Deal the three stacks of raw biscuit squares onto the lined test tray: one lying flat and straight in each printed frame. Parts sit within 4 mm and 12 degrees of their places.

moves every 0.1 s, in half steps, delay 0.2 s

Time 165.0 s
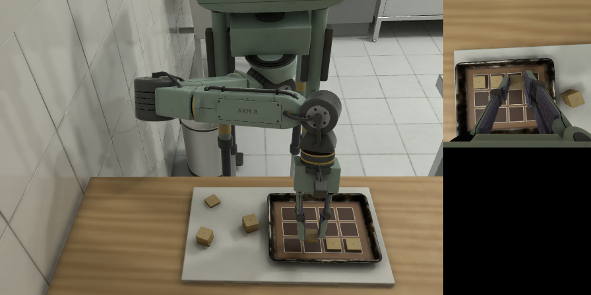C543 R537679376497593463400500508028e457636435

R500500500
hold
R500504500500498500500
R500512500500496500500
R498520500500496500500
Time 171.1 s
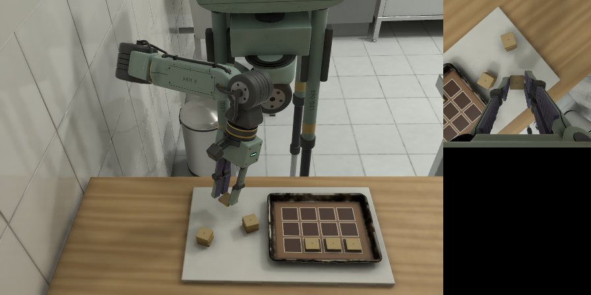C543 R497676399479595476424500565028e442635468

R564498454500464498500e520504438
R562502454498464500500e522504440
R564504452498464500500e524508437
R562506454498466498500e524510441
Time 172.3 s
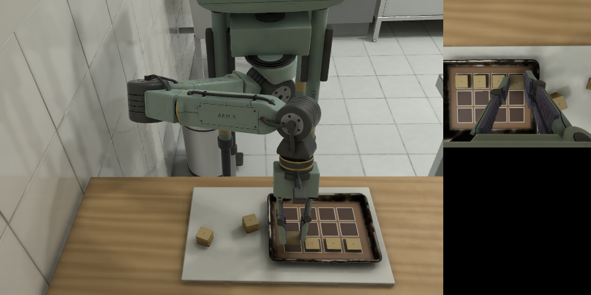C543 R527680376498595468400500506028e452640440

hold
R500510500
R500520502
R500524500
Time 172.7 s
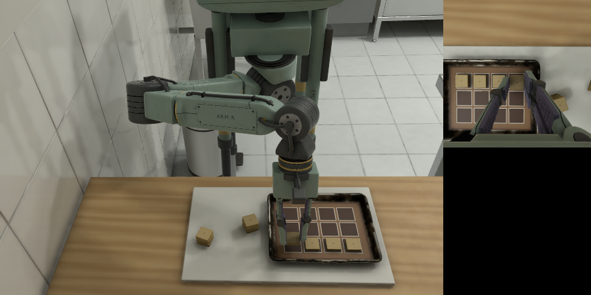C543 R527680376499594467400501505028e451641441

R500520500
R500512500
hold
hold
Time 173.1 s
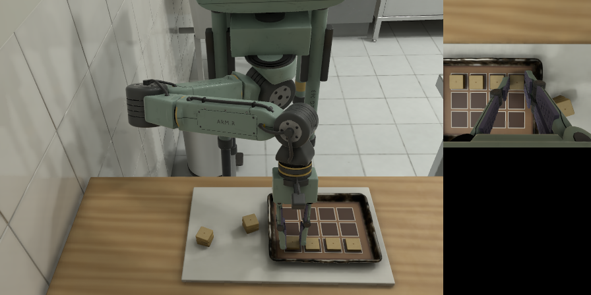C543 R527685376499594467400501505028e450644440

R500500500500500500503
hold
R500498500
R500482500e504484504
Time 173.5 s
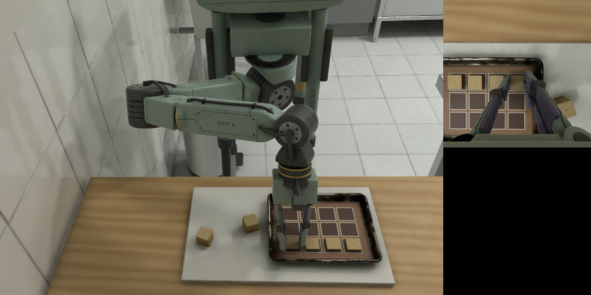C543 R527685376499594467400501505031e450644441

R496462502500498500500
R481448510498490500500
R462448522498480500500
R439460536496474500500
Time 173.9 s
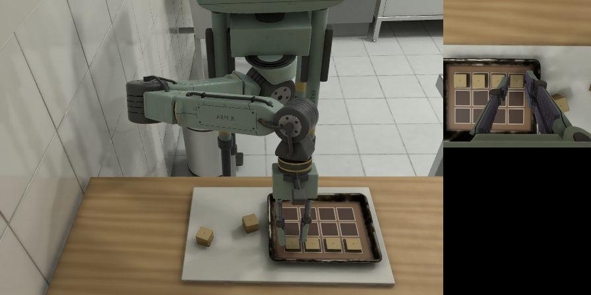C543 R525678377500594467400500502031e450641443

R424478546496474500500e450538583
R424494546496476500500e452548585
R439504536496478500500e464550568
R460514524498482500500e480542542
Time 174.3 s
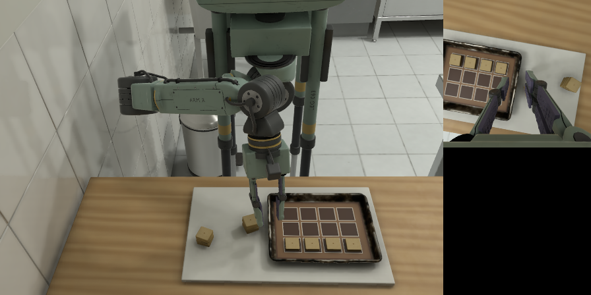C543 R511672386506593464401500484031e440649459

R477516514500488500500e487530527
R491512507
hold
hold
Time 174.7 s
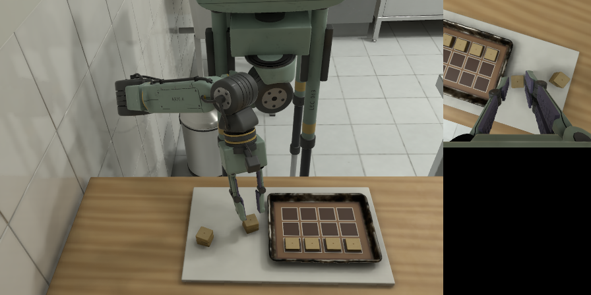C543 R505675390510593464403500475031e437656465

hold
R500512498500498500508
R500526498500494500500
R500528500
R500522500
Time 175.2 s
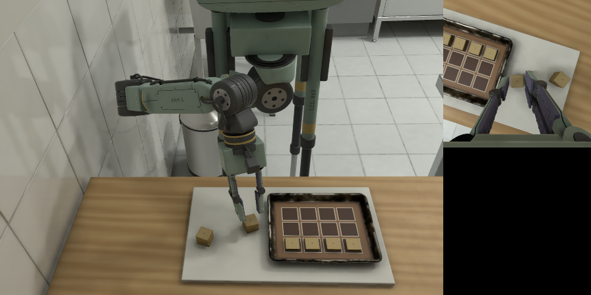C543 R505677389510593464404500474033e437658465

R500512500
R500504500
hold
hold
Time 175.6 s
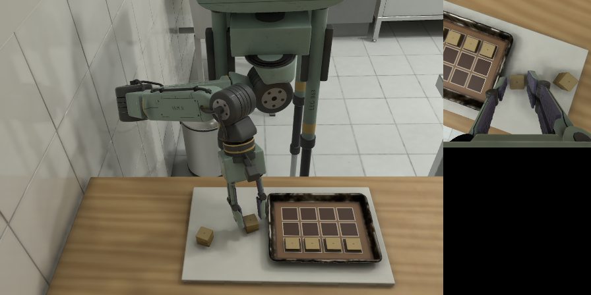C543 R505680389510593464404500472039e436660466

R500500500500500500487
hold
hold
hold
hold
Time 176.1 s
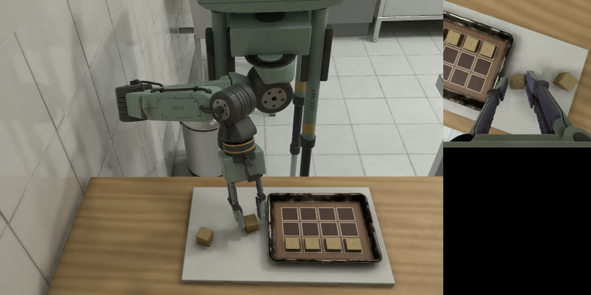C543 R505680389510593464404500472029e436660466

hold
R500492500500500500497
R500476500
R518468498500504500500e507466487
R548472497500510500500e517450466
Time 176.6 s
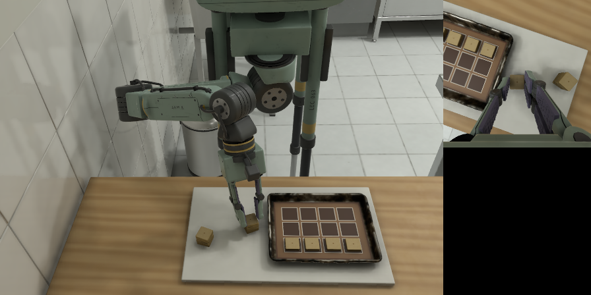C543 R505678389510593464404500472028e437659465

R580478494500516500500e530438441
R602486492500518500500e543434422
R612496491500518500500e554430416
R616500493500518500500e566430413
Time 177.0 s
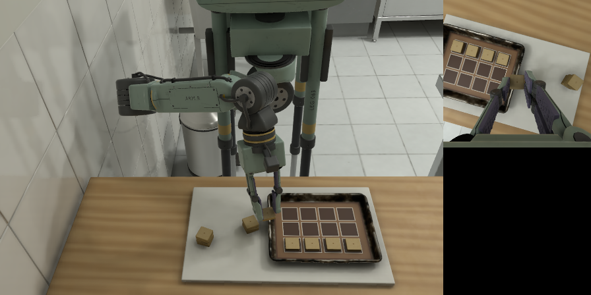C543 R520673388507593463402500482028e442647454

R612506493500516500500e572438419
R614510491500516498500e581462408
R604514492500516498500e581490406
R586520494500516500500
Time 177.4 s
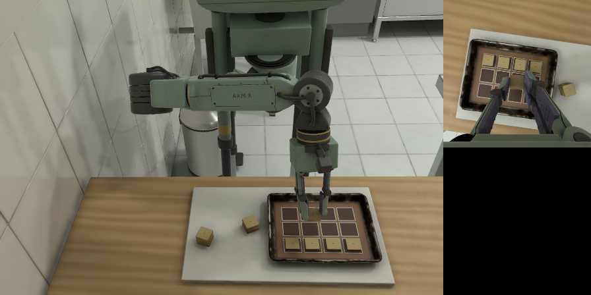C543 R544674386502593463400500495028e458634435

R562522496500514500500
R534520499498510498500e533506469
R516516498e514516481
R506510499e503512492
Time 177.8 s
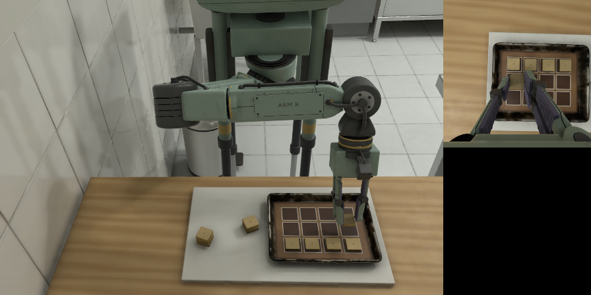C543 R558679385498593463400500505028e471633423

hold
hold
hold
R498510500502498500500
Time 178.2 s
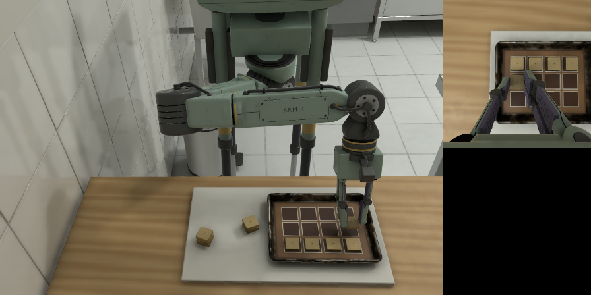C543 R559680385498593462400500505028e471634422

R498520500
R500524500500498500500
R500520500
R500512500
hold
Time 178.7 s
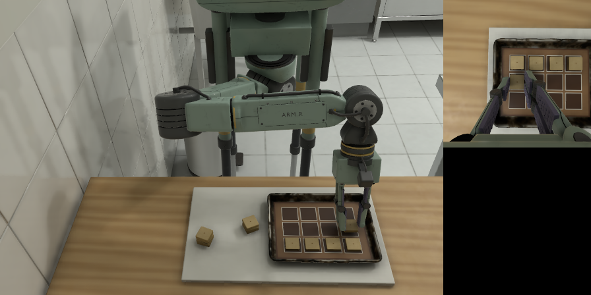C543 R559684385499593463400500504028e471637421

hold
hold
R500500500500500500503
hold
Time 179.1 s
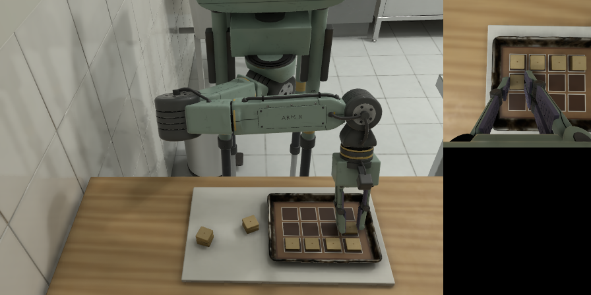C543 R559685385499593463400500504028e470637421

R500490500
R500472500
R484458502500496500500
R458456504500490500500e461496536
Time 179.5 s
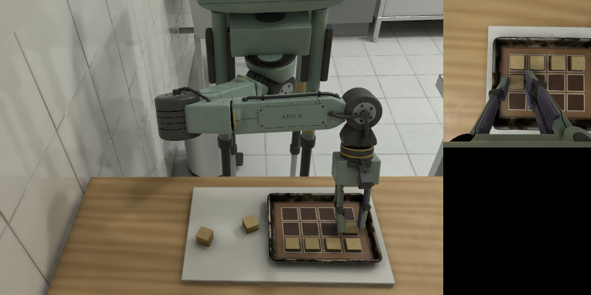C543 R558681385499593463400500504031e471636421

R426462505500484500500
R404474507500484500500
R390486507500484500500e415550577
R388494507500484502500e423554580
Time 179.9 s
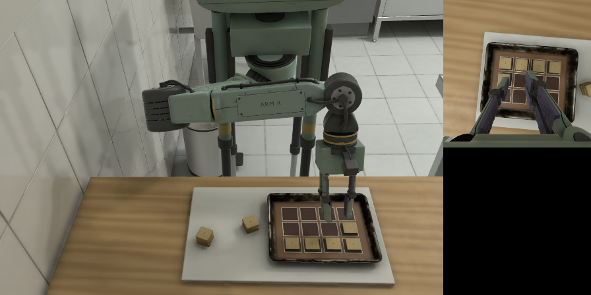C543 R545674387503593463400500494031e458640432

R386498507500484502500e430558585
R384502507500482502500e438566586
R396506506500484500500e451562579
R414510506502486500500e466554564
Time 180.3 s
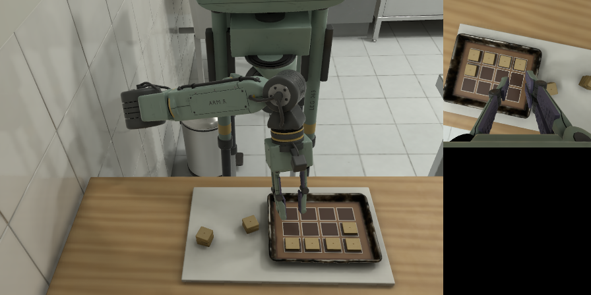C543 R521673388507593463402500482031e443652450

R434512504502488502500e478540546
R456514502500490502500e489530529
R478514500e495518515
Re497508506
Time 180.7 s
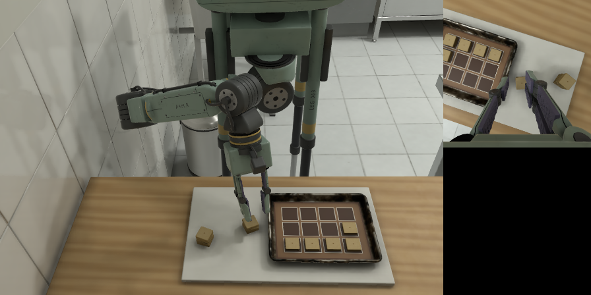C543 R506676389511593464404500473031e438662461

hold
hold
R500512502500492500508
R498524502500486500500
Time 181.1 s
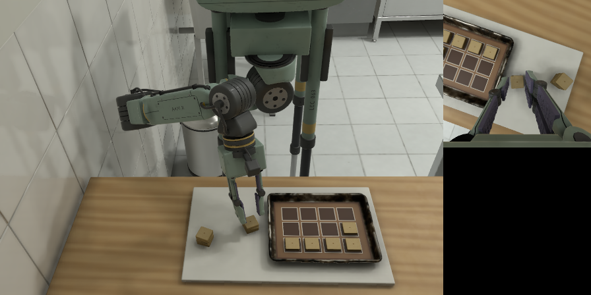C543 R505677389510593464404500472031e437663461

R498526500500490500500
R500522500
R502512502
hold
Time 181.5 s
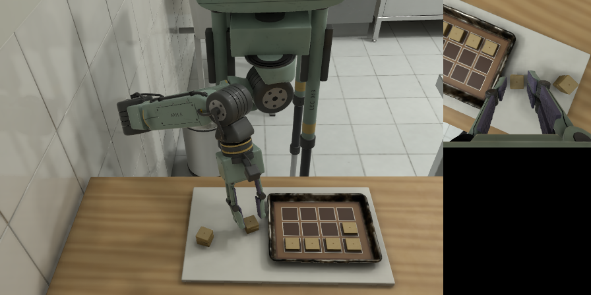C543 R505681389513593465406500466039e437668462

R500500500
hold
R500500500500500500487
R500500500
hold
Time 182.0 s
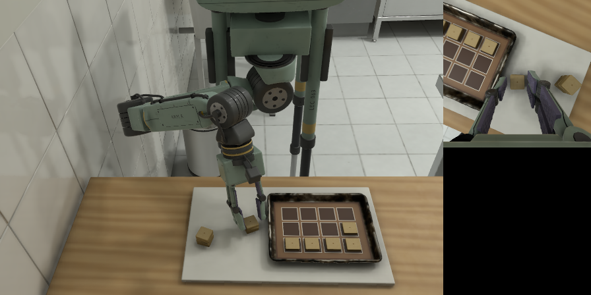C543 R505682390513593465406500466038e437669462

hold
R500498500
R500486500
R504470500500502500497
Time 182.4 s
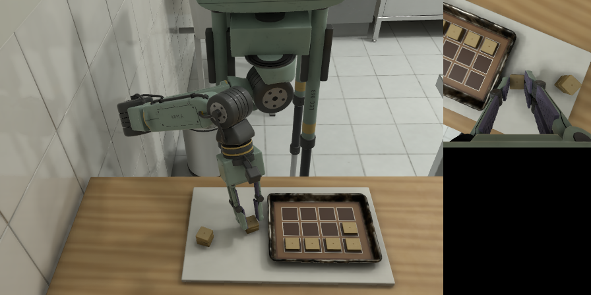C543 R505682390513593465406500466028e437669462

R524466498500508500500e510456477
R550470495500516500500e516440462
R574480493500520500500e527438443
R586488494500520500500e538438432
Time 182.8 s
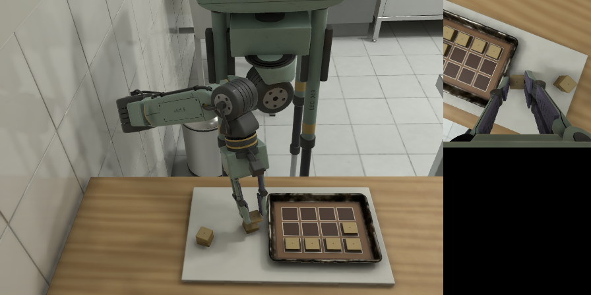C543 R510676389511593464404500472028e439661458

R590498493500520500500e545440429
R592502493500520500500e551442429
R592506493500520500500e557446428
R592510495500522498500e564448432
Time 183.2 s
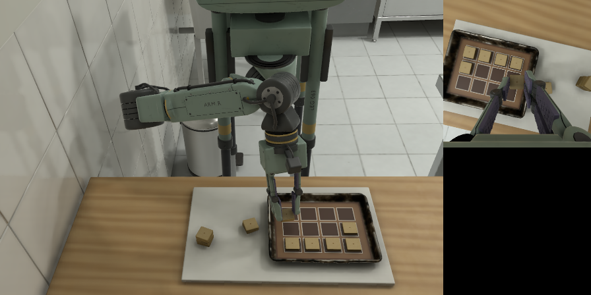C543 R529675388504593463401499486028e448648443

R576514495500520498500
R560516496498518498500
R538518496498514500500
R522518498500508500500
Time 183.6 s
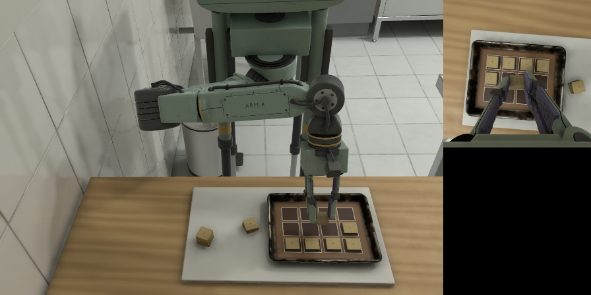C543 R545677386499593463400500501028e460639430

R508510499
hold
hold
R498510500
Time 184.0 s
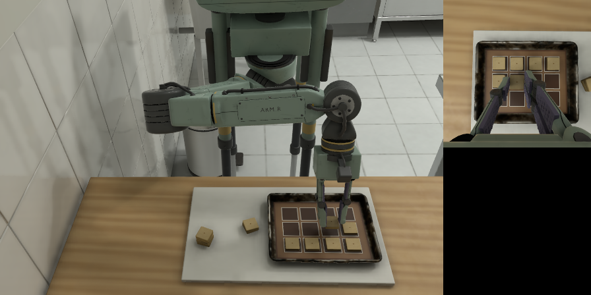C543 R548680386498593463400500505028e463638428

R498522500
R498526500
R500522500
R500512500
